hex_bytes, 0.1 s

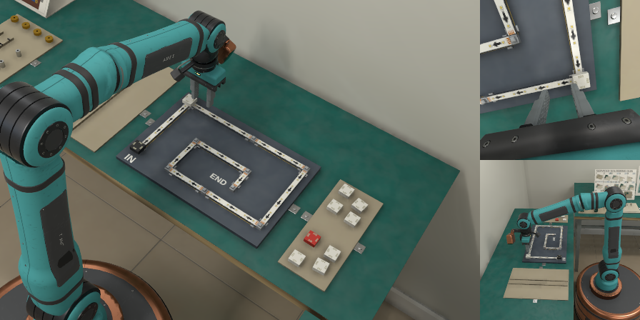R -27 1121 1113, -1 100 0, -82 -1 58, 39. Camera 1179, 5 78 63, 100 -7 0

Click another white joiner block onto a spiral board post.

7F26C77EC8127FF81BA4D
